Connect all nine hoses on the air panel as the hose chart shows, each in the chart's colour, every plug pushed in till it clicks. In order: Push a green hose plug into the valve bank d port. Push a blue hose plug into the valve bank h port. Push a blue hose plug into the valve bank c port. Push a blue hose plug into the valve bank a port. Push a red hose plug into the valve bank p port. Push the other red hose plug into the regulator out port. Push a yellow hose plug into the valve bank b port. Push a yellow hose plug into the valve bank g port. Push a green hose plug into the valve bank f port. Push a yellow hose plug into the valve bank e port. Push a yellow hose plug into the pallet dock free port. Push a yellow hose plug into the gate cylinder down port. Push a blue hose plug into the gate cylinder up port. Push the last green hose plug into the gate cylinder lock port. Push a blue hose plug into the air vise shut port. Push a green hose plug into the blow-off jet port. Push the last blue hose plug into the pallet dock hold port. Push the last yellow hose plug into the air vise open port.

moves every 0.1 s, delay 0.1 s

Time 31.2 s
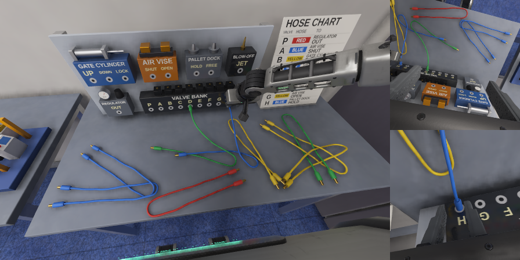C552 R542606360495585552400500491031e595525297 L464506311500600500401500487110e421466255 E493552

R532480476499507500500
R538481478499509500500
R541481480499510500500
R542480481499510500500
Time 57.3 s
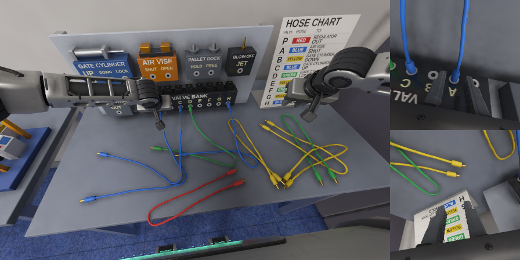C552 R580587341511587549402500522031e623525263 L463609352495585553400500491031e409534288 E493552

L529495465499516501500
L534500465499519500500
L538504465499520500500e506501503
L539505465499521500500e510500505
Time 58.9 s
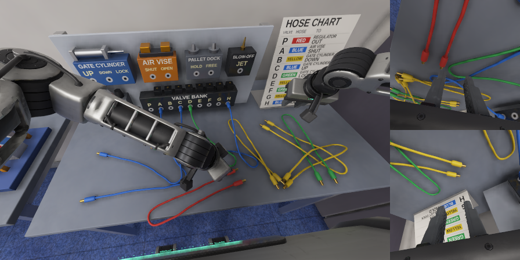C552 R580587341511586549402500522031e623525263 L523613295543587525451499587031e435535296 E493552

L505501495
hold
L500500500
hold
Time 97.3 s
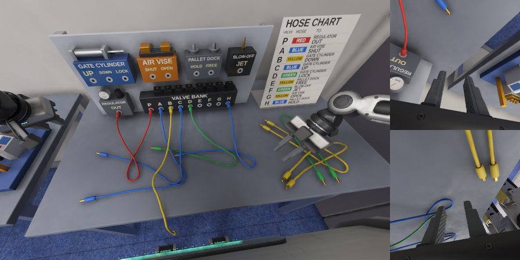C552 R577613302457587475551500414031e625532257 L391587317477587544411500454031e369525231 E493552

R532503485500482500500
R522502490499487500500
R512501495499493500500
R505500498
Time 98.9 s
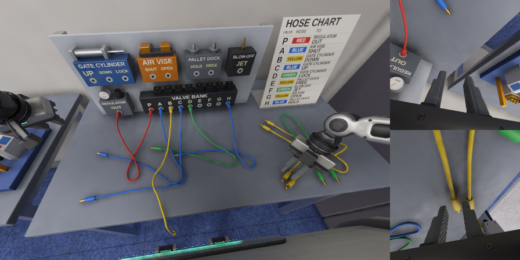C552 R579626294473594477565500424025e625533256 L391587317477587544411500454031e369525231 E493552

R500506500
R500504499500500500476
R501504498
hold
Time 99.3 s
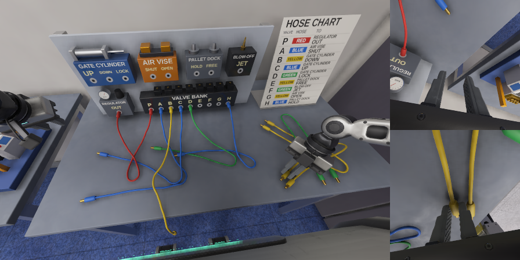C552 R578627294473594477565500424014e625534257 L391587317477587544411500454031e369525231 E493552

hold
hold
hold
R500494499
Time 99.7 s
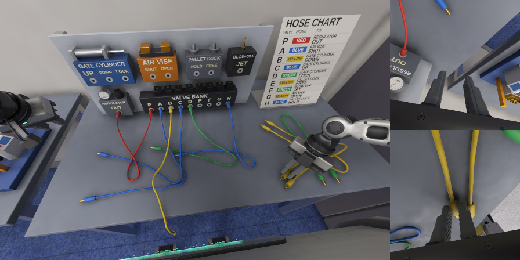C552 R578627294473594477565500424014e625534257 L391587317477587544411500454031e369525231 E493552

R497485499
R489478501500503500500
R480475501499507500500
R468476501499510501500
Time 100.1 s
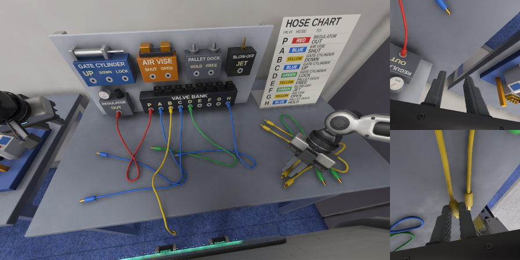C552 R574619294472594478561500421014e626532254 L391587317477587544411500454031e369525231 E493552

R459480502499513501500
R453483502499515501500e496497518
R450483503500516502500e494496522
R449484504500517502500e491496526
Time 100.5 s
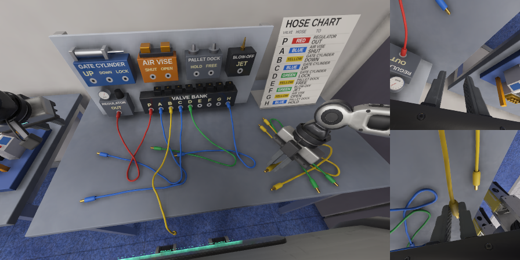C552 R555611295467593484543500410014e624532261 L391588317477587544411500454031e369525231 E493552

R450486504499519502500
R450486505499520502500
R449486506500520502500
R449486509500522502500
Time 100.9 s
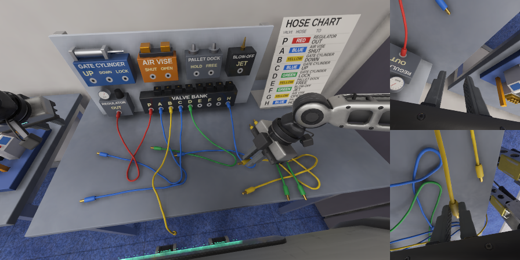C552 R530604297462592495513500401014e617531275 L391587317477587544411500454031e369525231 E493552

R451487512500524502500
R455487516500526502500e469497537
R458487519500528503500e469496534
R466489524500531503500
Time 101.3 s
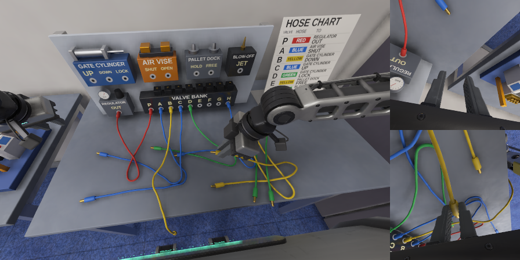C552 R511598305460591511474500403014e604529290 L391587317477587544411500454031e369525231 E493552

R475491529501532503500
R486493533501532502500
R496495537501532502500
R507498540502532502500
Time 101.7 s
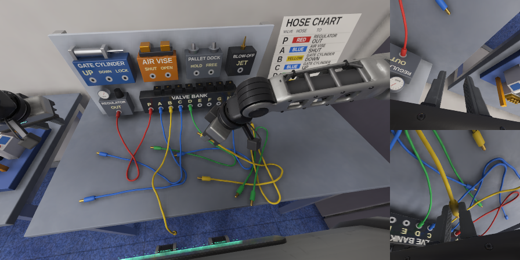C552 R506595317466590528437500422014e595531298 L391587317477587544411500454031e369525231 E493552

R516501542502531502500
R524503543502529502500
R529505543502527501500e502501498
R531507542502525501500
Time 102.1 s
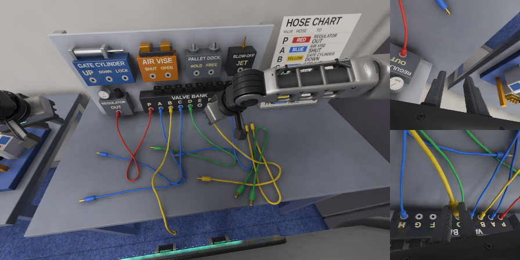C552 R515597336479588543410500456014e596533297 L391587317477587544411500454031e369525231 E493552

R530510540502523500500
R526516538501519500500
R519520536501514500500
R510524531501509500500
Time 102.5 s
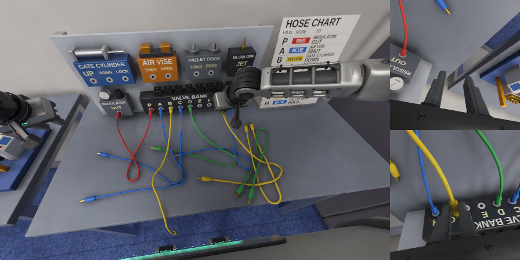C552 R527605354493587549401500485014e594537298 L391588317477587544411500454031e369525231 E493552

R503526526501504500500
R500524520
R499519514e488507506
R499512509
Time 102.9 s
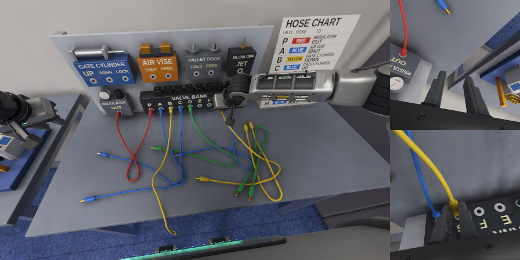C552 R527614361494587549401500487014e589541300 L391587317477587544411500454031e369525231 E493552

R499507506
hold
hold
R500500500500501500500
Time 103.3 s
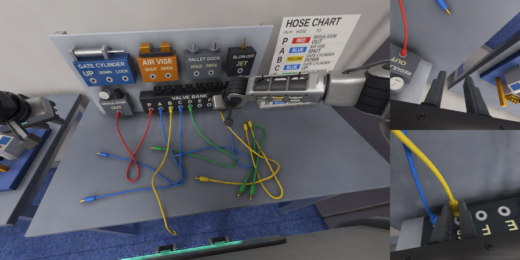C552 R527616363493587549401500487014e588542301 L391587317477587544411500454031e369525231 E493552

hold
hold
R499500503499500500500
R499500506497500500500
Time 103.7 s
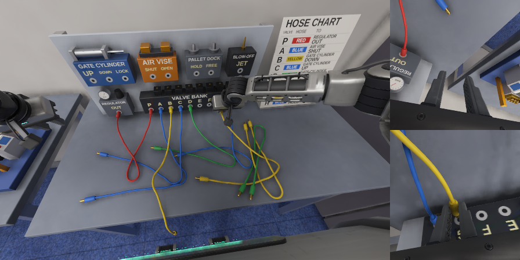C552 R527616364494587548401500488014e587542301 L391587317477587544411500454031e369525231 E493552

R499499508497500500500
R499499508498500500500
R499499508
R499500509
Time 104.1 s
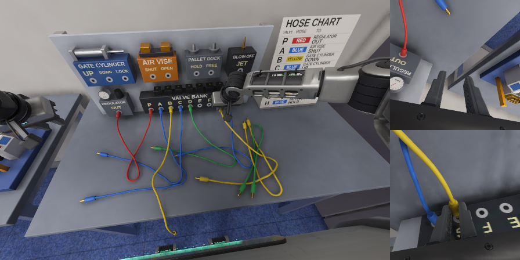C552 R526615367494589546401500487014e585542302 L391587317477587544411500454031e369525231 E493552

R499499510
R499498512
R499498515
R499497514
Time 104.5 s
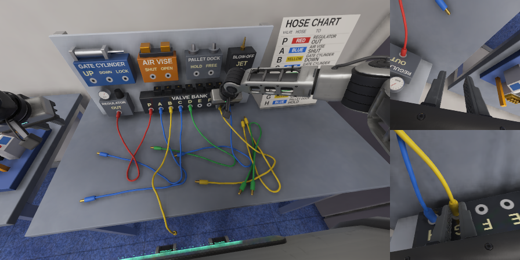C552 R526615370494590544401500487014e582542304 L391587317477587544411500454031e369525231 E493552

R499497514
hold
hold
R500498504
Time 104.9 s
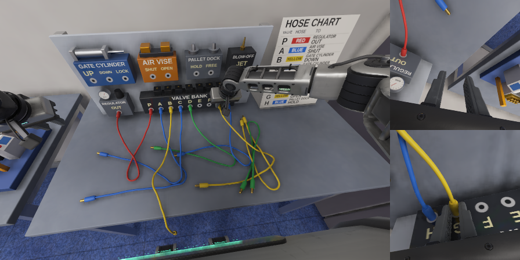C552 R525615371494590543401500487014e581542304 L391587317477587544411500454031e369525231 E493552

R500499499
R500500498
R500500498501500500517
hold
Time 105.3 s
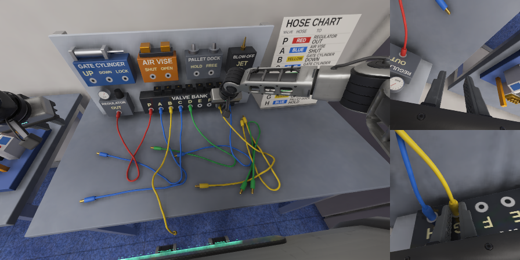C552 R526615370494589546401500487031e583542303 L391587317477587544411500454031e369525231 E493552

hold
hold
hold
hold
R501495495
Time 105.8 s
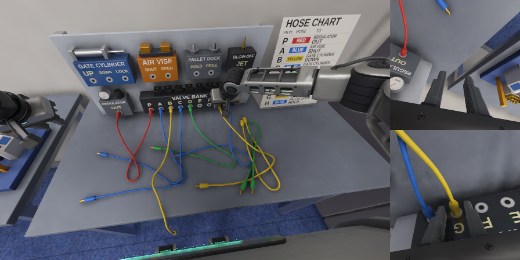C552 R526615370494589546401500487031e583542303 L391587317477587544411500454031e369525231 E493552

R502489490e508491498
R503484482500498500500e516488494
R504484475500494500500e521488491
R506487470500487500500
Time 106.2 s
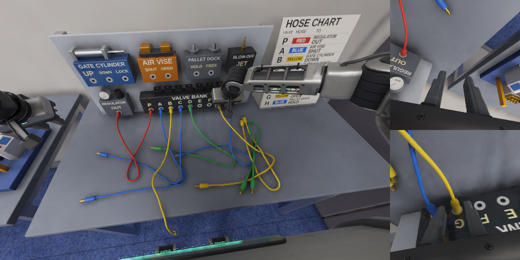C552 R527609363492589546401500483031e589538301 L391587317477587544411500454031e369525231 E493552

R507491467500480500500
R508497467500473500500
R509501468500467500500
R509503469500463500500
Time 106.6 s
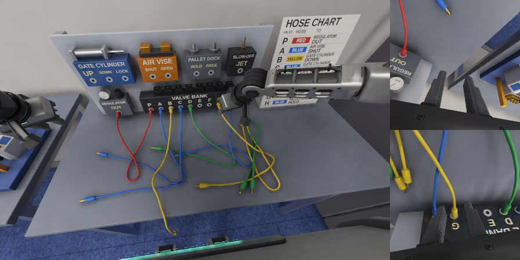C552 R530607349476588540415500448031e602536292 L391587317477587544411500454031e369525231 E493552

R509503469500462501500
R509503469500462501500e519495480
R510504468500462501500e516495482
R510504468501462501500
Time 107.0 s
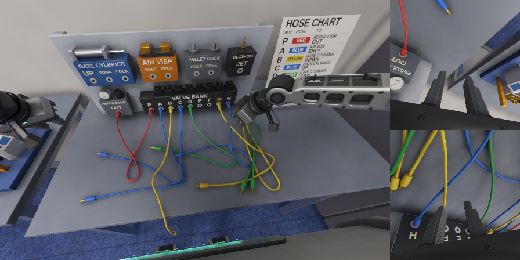C552 R534609337459588524449500414031e611534283 L391587317477587544411500454031e369525231 E493552

R510504468501462500500
R510504468500461500500
R511503468500461501500
R511503468500461501500
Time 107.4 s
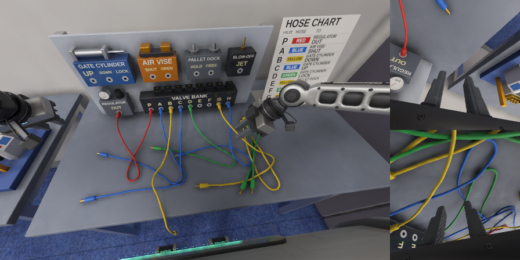C552 R539610321452587495510500401031e615535278 L391587317477587544411500454031e369525231 E493552

R511504468500462500500
R511504468499462500500e497501504
R511504468499461500500e496500506
R512503468500462501500e496498506
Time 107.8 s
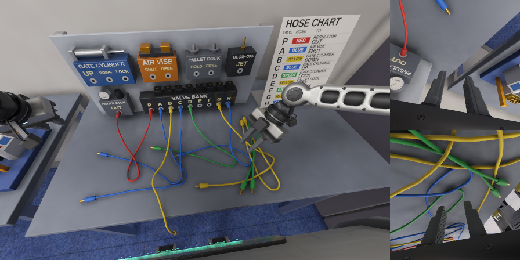C552 R544612308462587469562500422031e614536279 L391588317477587544411500454031e369525231 E493552

R512503469500463501500
R510502473499467500500
R509503477499472500500
R506502484500480500500
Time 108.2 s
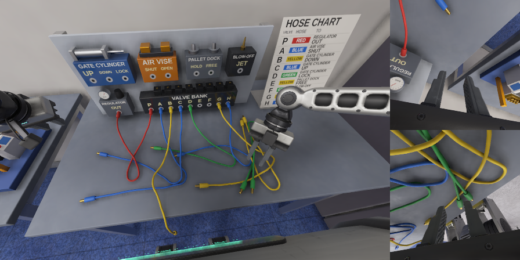C552 R549613296480587454592500460031e612536281 L391587317477587544411500454031e369525231 E493552

R504501490500487500500
hold
hold
R500500500
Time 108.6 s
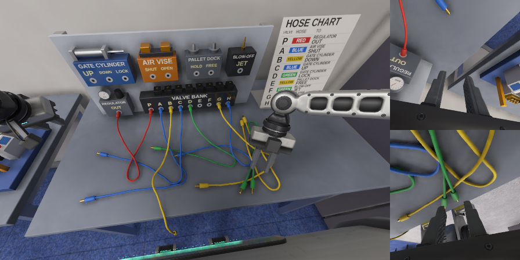C552 R550613293485587452596500471031e612536282 L391587317477587544411500454031e369525231 E493552

hold
R499501498500500500497
R497505489502498499500
R494509479505497498500
R492512472507497498500
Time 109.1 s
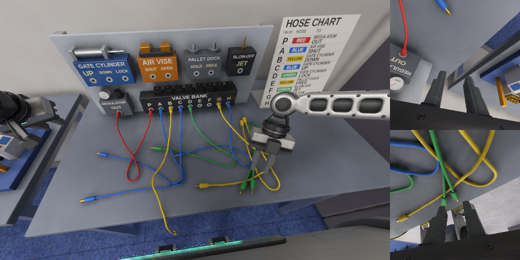C552 R548615289488588455596500473028e612537281 L391587317477587544411500454031e369525231 E493552

R492514472507497499500
R494517480504498499500
R497518490502499499497
R499518497501499500497e495505505
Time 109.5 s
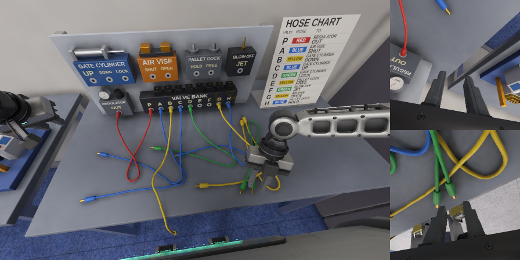C552 R546622280491592461597500477026e612540281 L391587317477587544411500454031e369525231 E493552

R500516500
R501511500
R500506501
R500502504
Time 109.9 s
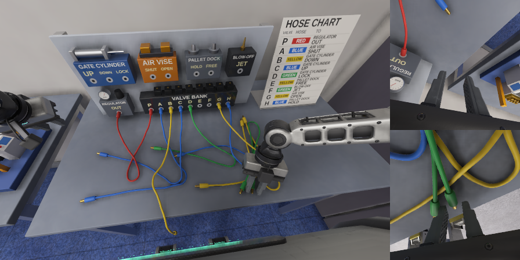C552 R546627280491592461597500477025e611542282 L391588317477587544411500454031e369525231 E493552

R501500507
R503500511
R504500514
R503500512
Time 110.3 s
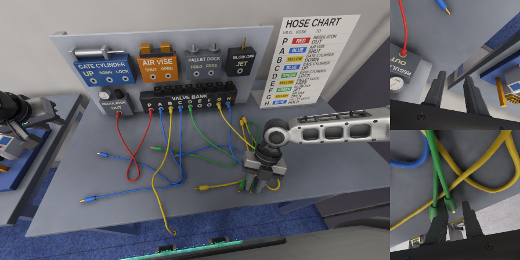C552 R547628283491592461597500477025e610542282 L391588317477587544411500454031e369525231 E493552

R502500509
hold
hold
R500500500
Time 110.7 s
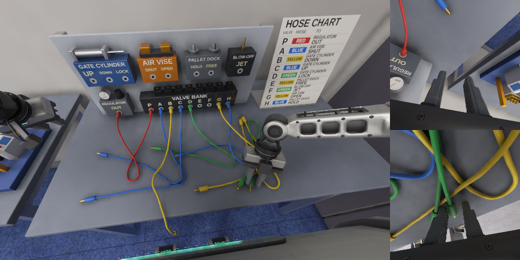C552 R547628286491592461597500477025e610542283 L391588317477587544411500454031e369525231 E493552

R500500500500500500476
hold
hold
hold
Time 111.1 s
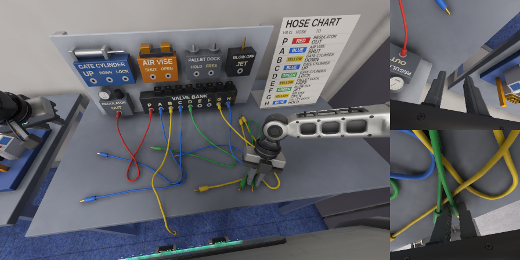C552 R547628287491592461597500477014e610542283 L391588317477587544411500454031e369525231 E493552

hold
hold
R498493491
R495486482499501500500
R492486473498502500500
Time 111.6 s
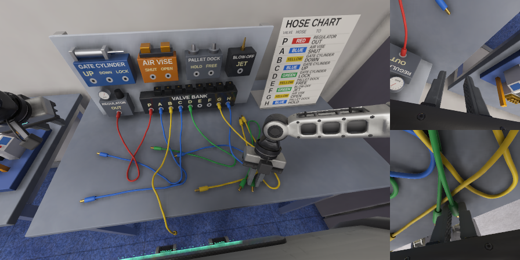C552 R546625283490592461597500476014e611541281 L391588317477587544411500454031e369525231 E493552

R489490466496502501500
R487495462494502502500e501501499
R486497461493502502500
R485498462493503502500
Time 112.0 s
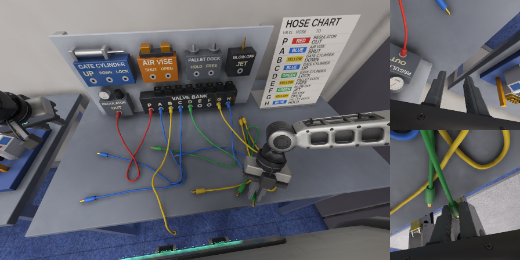C552 R541622268487588455596500473014e612541281 L391587317477587544411500454031e369525231 E493552

R486498463494503502500
R489498469495502502500
R492498478496501501500
R495499488
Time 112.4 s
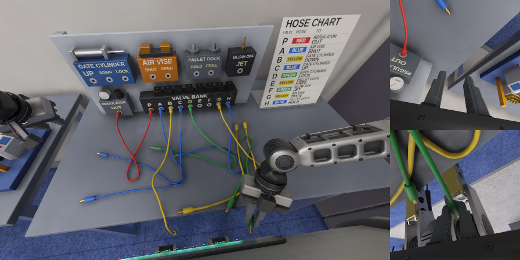C552 R536621254484584449596500470014e611545281 L391587317477587544411500454031e369525231 E493552

hold
hold
hold
hold
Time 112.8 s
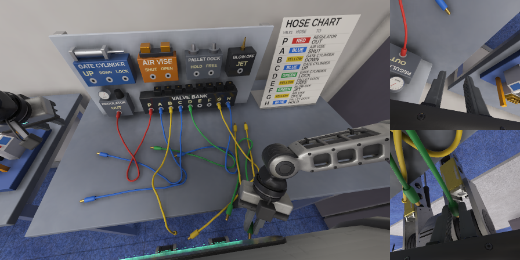C552 R536621253484584448596500470014e610545281 L391587317477587544411500454031e369525231 E493552

hold
hold
hold
R500488506
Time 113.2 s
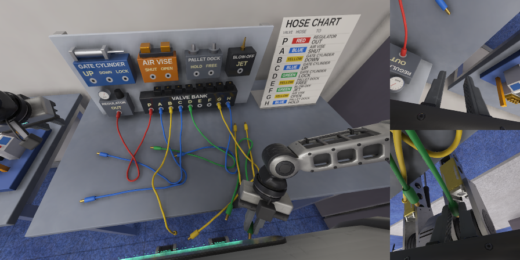C552 R536621253484584448595500470014e611545281 L391587317477587544411500454031e369525231 E493552

R501474513500499500500
R501464519500497500500
R501460521500497500500
R501457522500497500500
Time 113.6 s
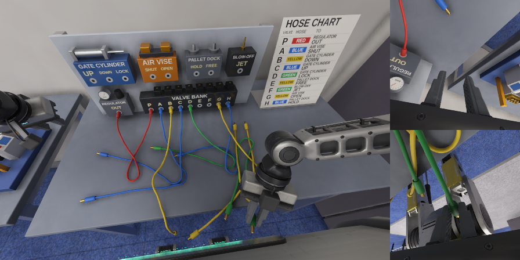C552 R536607261485584448596500473014e612538280 L391587317477587544411500454031e369525231 E493552

R501456521500497500500e500480502
R501456520500497500500e500477503
R501455519501498499500e500480502
R501454516502499499500e499481500
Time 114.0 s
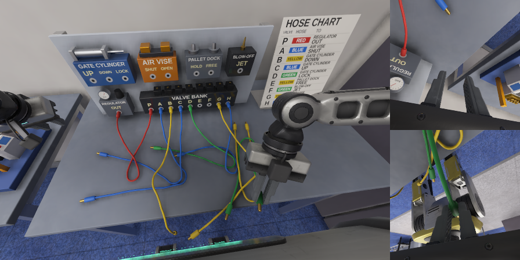C552 R537588269488585449597500477014e613530281 L391587317477587544411500454031e369525231 E493552

R501454514503500499500
R501454514503500499500
R501453514503500499500
R501453514503500499500
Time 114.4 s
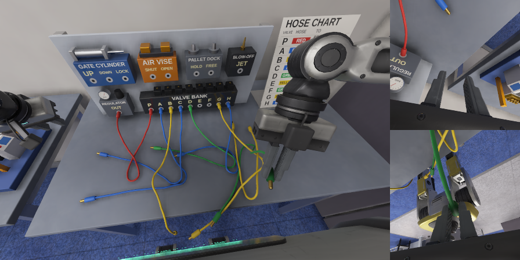C552 R537568275489587453597500477014e613522281 L391587317477587544411500454031e369525231 E493552

R501455513503500499500
R501464511502500499500e495483502
R500475508502500499500
R500487504501500500500
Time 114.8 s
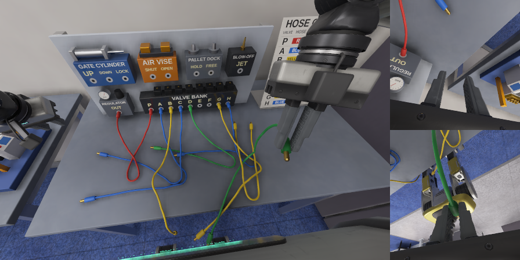C552 R538552280490589456597500477014e611515281 L391587317477587544411500454031e369525231 E493552

hold
hold
R500500500
hold
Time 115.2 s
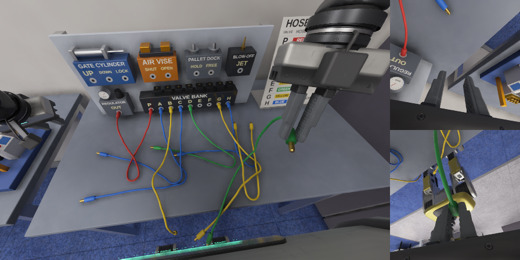C552 R538551280489589456597500477014e611515281 L391587317477587544411500454031e369525231 E493552

hold
R498503505500505500500
R496508511500511500500
R495513517500518500500
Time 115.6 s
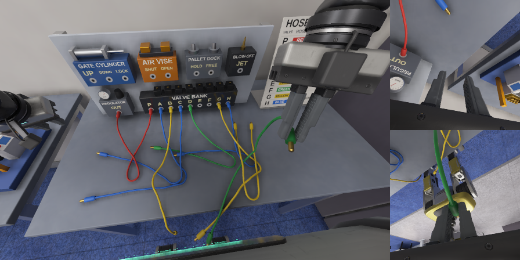C552 R537552281487589457596500472014e611516281 L391587317477587544411500454031e369525231 E493552

R493518523500524500500
R492520527499529501500
R491521529499531501500
R491522530500531501500e505506494
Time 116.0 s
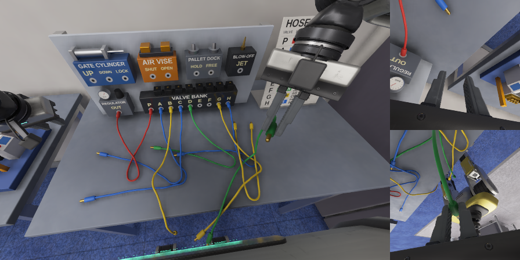C552 R533561293469588464575500434014e614520279 L391587317477587544411500454031e369525231 E493552

R491522530500531501500e505504494
R491522530500532501500
R491523530500532501500
R491523530500532501500
